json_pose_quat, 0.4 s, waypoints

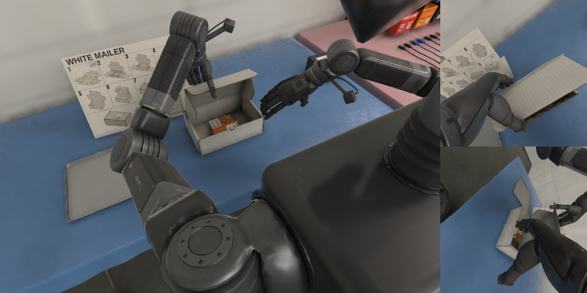R 417 -170 913, 34 -4 -94, 9 100 0, 96, tips 15 -19 119, 21 113 120, 4 113 121, -13 114 118, -28 110 98. L 551 31 984, -26 -12 -96, -96 7 25, 96, tips 15 9 123, 21 -105 124, 4 -105 126, -13 -106 121, -27 -102 104. Base. Camera -39 228 1454, 59 -22 -77, -41 -91 -6
{"right": {"position": [0.417, -0.170, 0.913], "rotation": [0.174, 0.044, 0.984, -0.010], "gripper": 0.096, "thumb": [0.015, -0.019, 0.119], "index": [0.021, 0.113, 0.120], "middle": [0.004, 0.113, 0.121], "ring": [-0.013, 0.114, 0.118], "little": [-0.028, 0.110, 0.098]}, "left": {"position": [0.551, 0.031, 0.984], "rotation": [0.138, 0.680, -0.718, -0.045], "gripper": 0.096, "thumb": [0.015, 0.009, 0.123], "index": [0.021, -0.105, 0.124], "middle": [0.004, -0.105, 0.126], "ring": [-0.013, -0.106, 0.121], "little": [-0.027, -0.102, 0.104]}, "base": [0.000, 0.000, 0.000]}

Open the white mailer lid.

{"right": {"position": [0.418, -0.170, 0.911], "rotation": [0.172, 0.043, 0.984, -0.009], "ring": [-0.012, 0.113, 0.118], "little": [-0.028, 0.111, 0.098]}, "left": {"position": [0.569, 0.032, 0.993], "rotation": [0.166, 0.678, -0.713, -0.069], "thumb": [0.016, 0.007, 0.123], "index": [0.021, -0.105, 0.125], "ring": [-0.012, -0.106, 0.121], "little": [-0.028, -0.103, 0.103]}}
